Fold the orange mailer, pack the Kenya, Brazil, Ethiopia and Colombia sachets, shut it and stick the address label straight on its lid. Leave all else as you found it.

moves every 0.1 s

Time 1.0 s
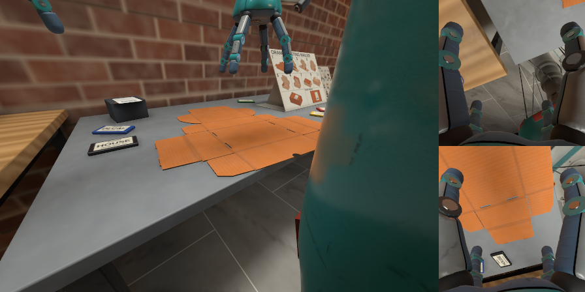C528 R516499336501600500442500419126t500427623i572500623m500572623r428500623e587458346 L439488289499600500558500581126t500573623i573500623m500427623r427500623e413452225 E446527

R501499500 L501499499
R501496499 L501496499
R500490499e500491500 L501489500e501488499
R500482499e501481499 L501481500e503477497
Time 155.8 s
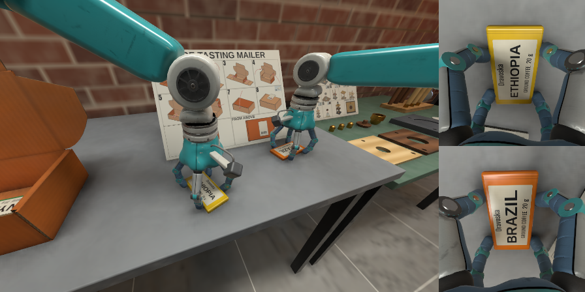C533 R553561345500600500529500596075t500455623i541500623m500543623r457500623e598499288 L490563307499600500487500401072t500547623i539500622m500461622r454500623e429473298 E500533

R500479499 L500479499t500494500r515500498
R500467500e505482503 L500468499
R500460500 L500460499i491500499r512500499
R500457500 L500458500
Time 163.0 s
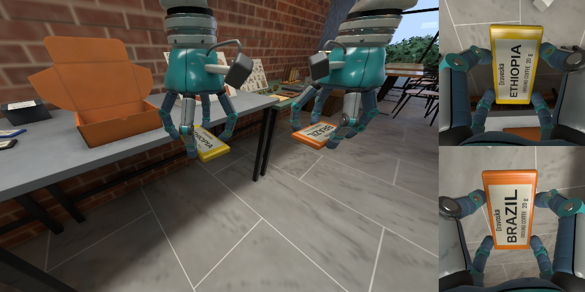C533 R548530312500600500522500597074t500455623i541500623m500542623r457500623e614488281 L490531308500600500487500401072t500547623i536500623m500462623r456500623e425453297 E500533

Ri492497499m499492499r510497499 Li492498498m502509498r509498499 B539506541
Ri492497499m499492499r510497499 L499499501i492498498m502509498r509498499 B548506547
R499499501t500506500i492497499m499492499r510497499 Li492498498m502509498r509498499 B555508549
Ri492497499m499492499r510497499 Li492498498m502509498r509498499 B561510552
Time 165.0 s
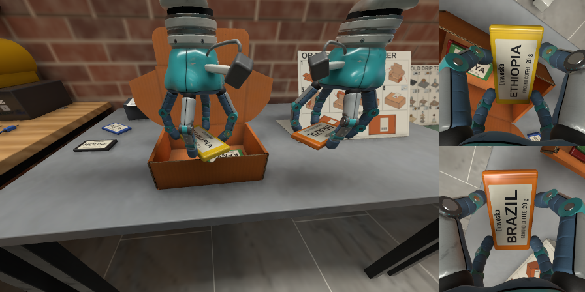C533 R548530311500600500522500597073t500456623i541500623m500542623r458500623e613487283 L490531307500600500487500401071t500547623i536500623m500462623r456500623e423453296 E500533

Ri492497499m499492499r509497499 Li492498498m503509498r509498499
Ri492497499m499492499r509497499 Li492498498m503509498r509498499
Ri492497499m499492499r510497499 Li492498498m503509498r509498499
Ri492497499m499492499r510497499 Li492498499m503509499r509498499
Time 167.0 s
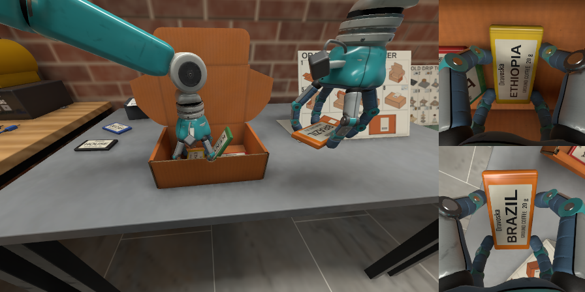C533 R548530311500600500522500597073t500456623i541500623m500542623r458500623e613487284 L482563331500600501438500421071t500546623i536500622m500462623r456500623e426478298 E500533

Ri492497499m499492499r510496499
Ri492497499m499492499r510496498 Lt500496500i495500499m500505499r506500500
Ri492497499m499492499r510496498 L500498499t500499500i499500500m500501500r501500500
Ri492497499m499492499r510496498 Lt500501500i501500500m500499500r499500500
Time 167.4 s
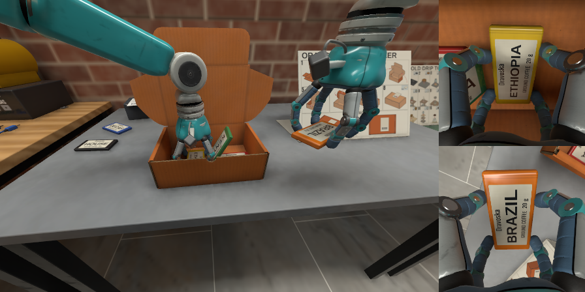C533 R548530311500600500522500597073t500456623i541500623m500542623r458500623e613487284 L482563331500600500438500421073t500547623i537500622m500461623r455500623e426478298 E500533

Ri492497499m499492499r509496499 L500497500t500502500i502500500m500498500r498500500
Ri492497499m499492499r509496499 L500490499t500503500i503500500m500497500r497500500
Ri492497499m499492499r509496499 L500472496t500505500i507500500m500493500r495500500
R494498501500495500500i492496499m499492499r510496499 L500456494t500512500i520500500m500482500r488500500e492470501
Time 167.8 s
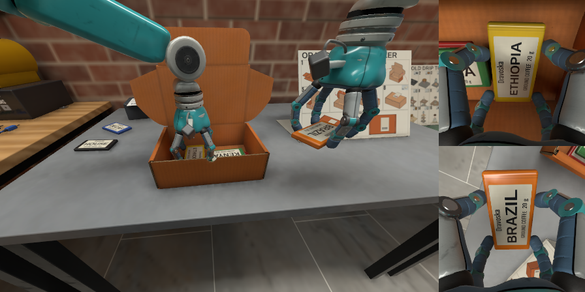C533 R547530312500600500521500598073t500456623i541500623m500542623r458500623e613487283 L482555330500600501438501421084t500552623i543500623m500455623r450500623e424475298 E500533

R474498509500481500500i492496499m499492499r510496499 L500450493t500512500i521500500m500482500r488500500e492467500
R456499516500468500500i492496499m499492499r510496499 L496450492t500505500i512500500m500490500r494500500e488468499
R449501519500463499500i492496499m499493499r510496499 L484455489499498500500t500497500i503500500m500498500r499500500
R449501519501463500500i492496499m499493499r510496499 L470463484499496500500i498500500
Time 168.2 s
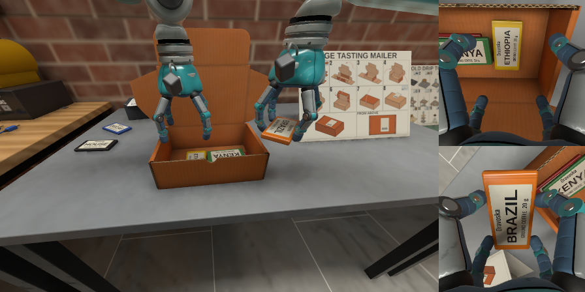C533 R529530319500600500475500597073t500456623i541500623m500542623r458500623e598487292 L478535326500600500440500420103t500558623i558500623m500442623r442500623e417461297 E500533

R449501518501463500500i492496499m499492499r510496499 L455478479500494501500r501500500
R450502518500463500500i492496499m499492499r510496499 L445490477500492501500i499500500m500501500
R452506518500464500500i492496499m499492499r510496499 L442497477499492500500e448489476
R459515517501469500500i492496499m499492499r510496498 L442499477499492500500
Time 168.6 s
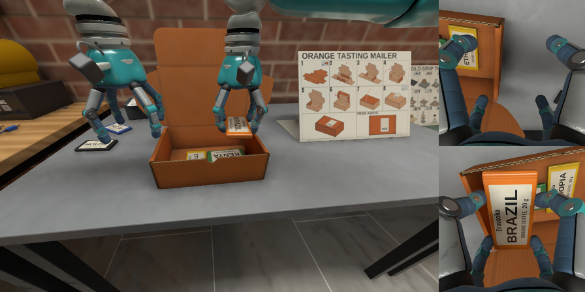C533 R507533327500600500428501570073t500456623i541500623m500542623r458500623e575485297 L454531316500600500450500414100t500557623i557500623m500443623r443500623e395454288 E500533

R476529513501482500500i492496499m499492499r510496498 L443498477500492500500
R491540509i492496499m499492499r510496498 L450499479500493500500
R499541506501499501500t500505500i492496499m499492499r509496499 L473499488
R501535504i492496499m499492499r509496499 L493499496
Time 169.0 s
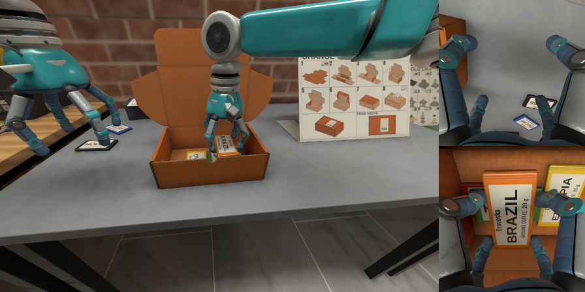C533 R503550332500600500421500562073t500456623i541500623m500542623r458500623e566491296 L437531309501600500457501410100t500557623i557500623m500443623r443500623e378452276 E500533

R501526502i492496499m499492499r509496499 L501498500500500501500
R500517500500500500500i492496499m499492499r510496499
R499508498i492496499m499492499r510496499
R500501499i492496499m499492499r510496499 L500499499
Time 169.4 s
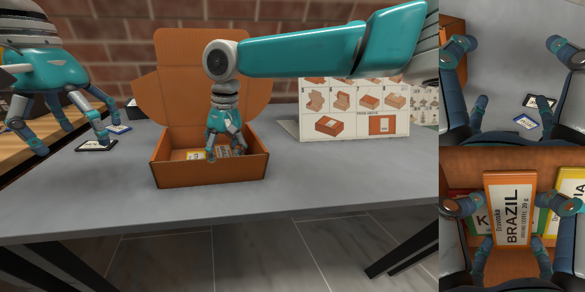C533 R503557332500600500421500562073t500456623i541500623m500542623r458500623e564496295 L437531309500600500457500410100t500557623i557500623m500443623r443500623e378452276 E500533

Ri492496499m499493499r510496498
Ri492496499m499493499r510496498
Ri492496499m499493499r510496498
Ri492496499m499492499r509496499
R501498499i492496499m499492499r509496499
Ri492496499m499492499r509496499
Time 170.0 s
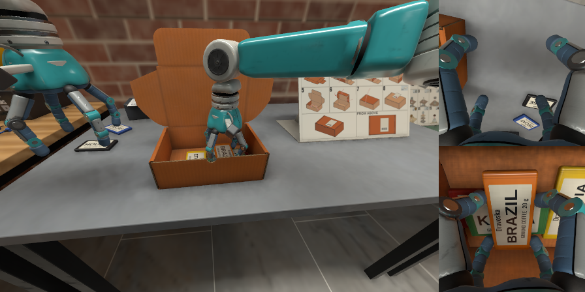C533 R503557332500600500421500562073t500456623i541500623m500542623r458500623e564496295 L437531309500600500457500410100t500557623i557500623m500443623r443500623e378452276 E500533

Ri492496499m499492499r510496499
Ri492496499m499492499r510496499
Ri492496499m499492499r510496499
Ri493497499m499493499r509497499
Rt500502500i497499500m500497500r504498500
R500498499t500499500i501500500m500501500r499500500
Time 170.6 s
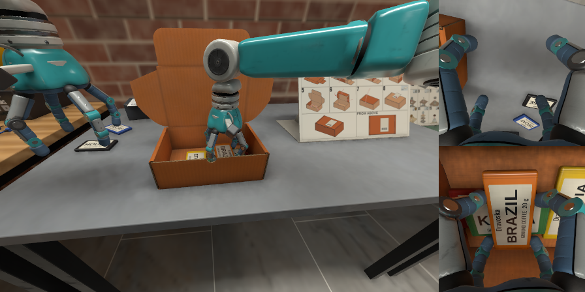C533 R503557332500600500421500562074t500455624i541500623m500543623r457500623e564496295 L437531309500600500457500410100t500557623i557500623m500443623r443500623e378452276 E500533

R500497500t500498500i502500500m500502500r498500500
R500496500t500497500i503500500m500503500r497500500
R500483497t500496500i504500500m500504500r497500500
R501466495r497500500
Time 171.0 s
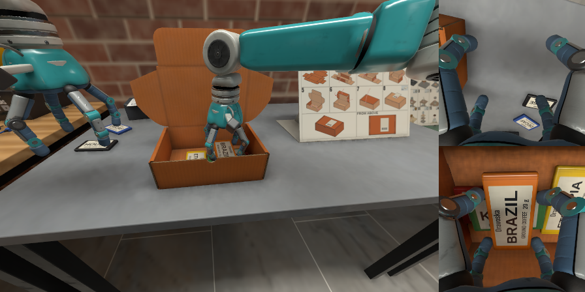C533 R503552332500600500421500562082t500451624i545500623m500547623r453500623e565494295 L437531309500600500457500410100t500557623i557500623m500443623r443500623e378452276 E500533

R502456493t500498500m500503500 L501498499
R503453493499502500500m500501500e509476506
R508458494498509502500t500501500
R514468495496517504500i503500500r499500500
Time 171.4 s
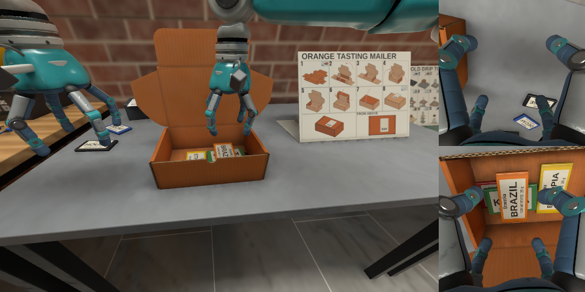C533 R506534329498600499427499569084t500450624i546500623m500548623r452500623e570486298 L438532309500600500457500410100t500557623i557500623m500443623r443500623e379452276 E500533

R520479496494522506500
R523485498493526507500i502500500
R525489498492527507500
R524491498493527508500
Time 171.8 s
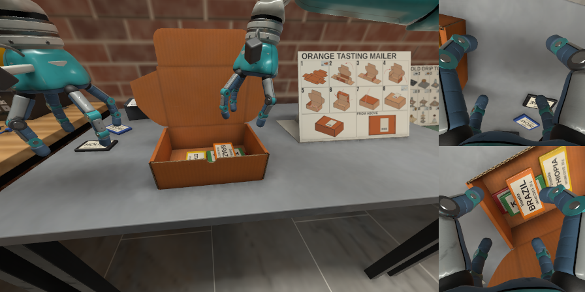C533 R515527328485598491459502591084t500451624i548500623m500548623r452500623e583487296 L438532309500600500457500410100t500557623i557500623m500443623r443500623e379452276 E500533

R524491498493527508500
R524491497493527507500e532505490
R524491497493528507500e532504488
R524491497493528507500e531505486
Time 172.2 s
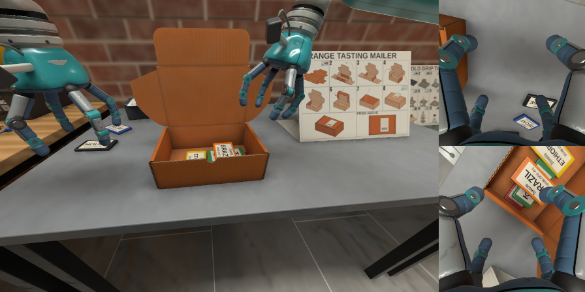C533 R526524327470595491500510600084t500451624i548500623m500548623r452500623e597490292 L438531309500600500457500410100t500557623i557500623m500443623r443500623e379452276 E500533

R524491498493527508500 L500499499
R524492497493527508500
R524491497493527507500
R524491497493526507500
